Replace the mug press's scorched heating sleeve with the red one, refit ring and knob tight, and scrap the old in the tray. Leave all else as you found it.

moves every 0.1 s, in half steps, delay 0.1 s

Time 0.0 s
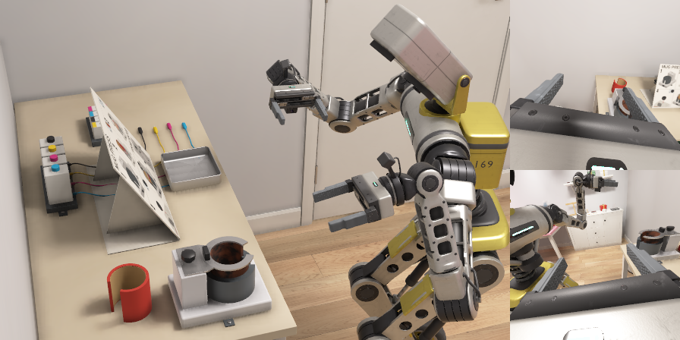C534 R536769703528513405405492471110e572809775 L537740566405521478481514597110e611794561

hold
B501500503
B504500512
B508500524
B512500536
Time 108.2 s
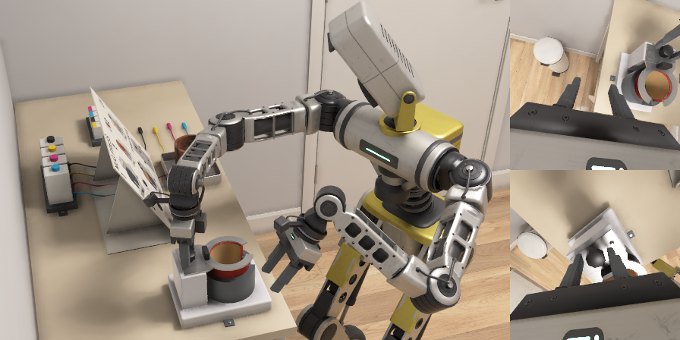C534 R465799600500600500502500600044e486756668 L512786566445582483471500596052e597783557

R500500500500390500500
R500500500500390500500
R500500500500390500500
R500500500500388500500
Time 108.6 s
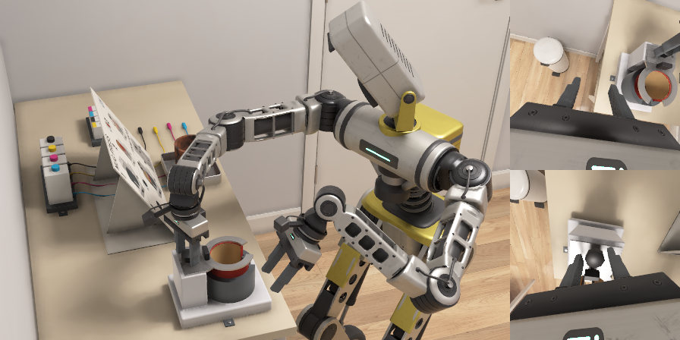C534 R465799600500600500429500570044e486756668 L512786566445582483471500596052e597783557

R498500500500390500500
R500500500500390500500
R500500500500390500500
R500500500500390500500
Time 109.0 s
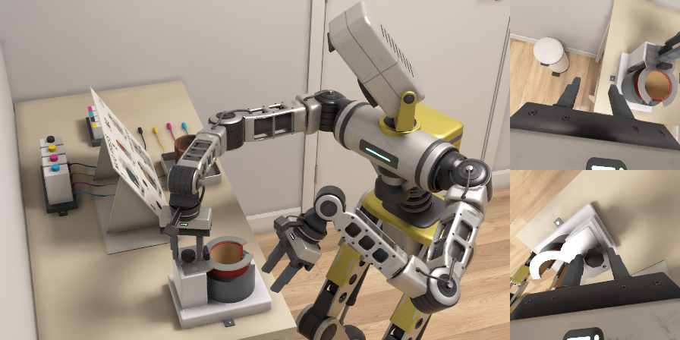C534 R465799600500600500400500497044e486756668 L512786566445582483471500596052e597783557

R500500500500390498500
R500500500500390498500
R500500500500390500500
R500500500500394500500
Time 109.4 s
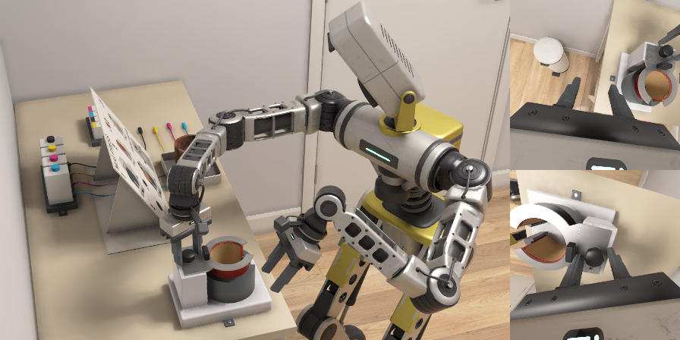C534 R465799600500600500434500425044e486756668 L512786566445582483471500596052e597783557

R500500500500402500500
R500500500500428500500
R500500500500466500500
hold
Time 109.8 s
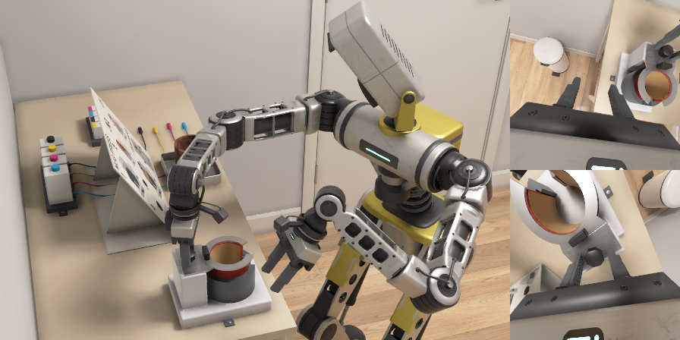C534 R465799600500600500496500400044e486756668 L512786566445582483471500596052e597783557

R500500500500500500500
R500500500500500500460
R500500500500500500460
R500500498500500500467
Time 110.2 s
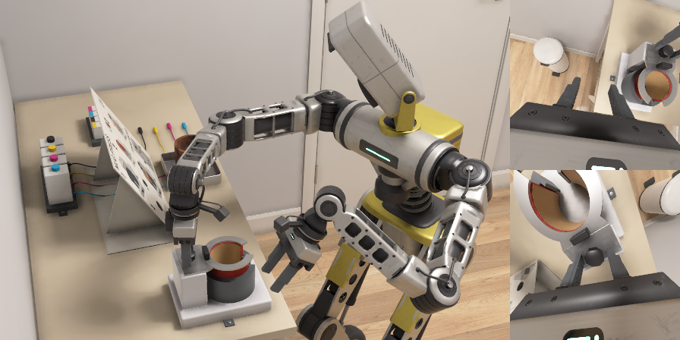C534 R465799600500600500500500400033e486755668 L512786566445582483471500596052e597783557

hold
R500500498500506500500
R500500498500534500500
R500500498500564500500
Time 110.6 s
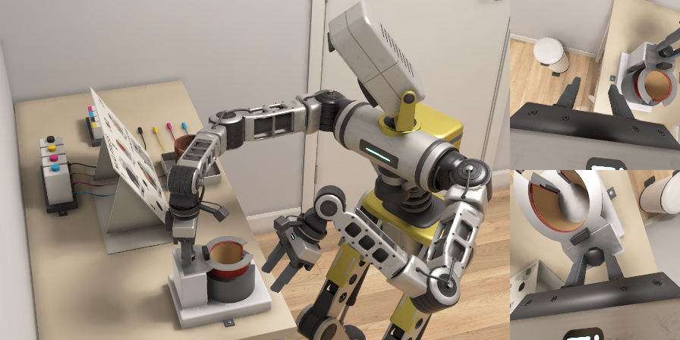C534 R465799600500600500495500400032e486755668 L512786567445582483471500596052e597783557

R500500498500586500500
R500500498500598500500
R500500498500602500500
R500500498500602500500
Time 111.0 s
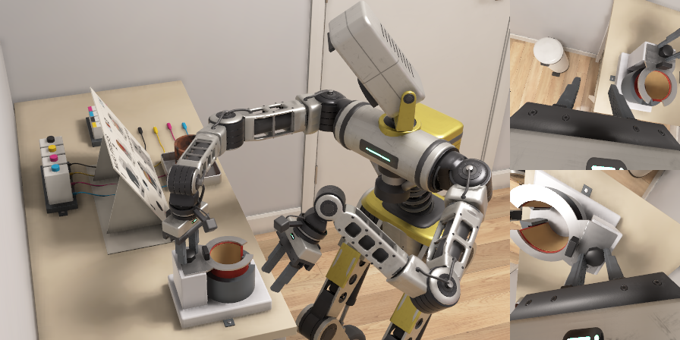C534 R465799600500600500437500422032e486756668 L512786567445582483471500596052e597783557

R500500496500604500500
R500500496500604500500
R498500496500602502500
R498500496500602502500
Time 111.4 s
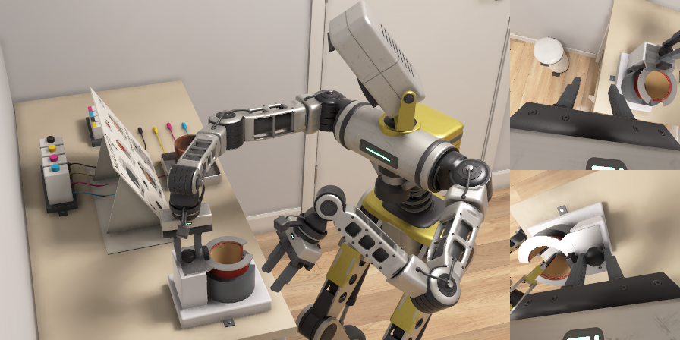C534 R466799600500600500401500485032e486756668 L512786567445582483471500596052e597783557

R498500496500604500500
R498500496500604502500
R498500496500602502500
R498500496500602502500
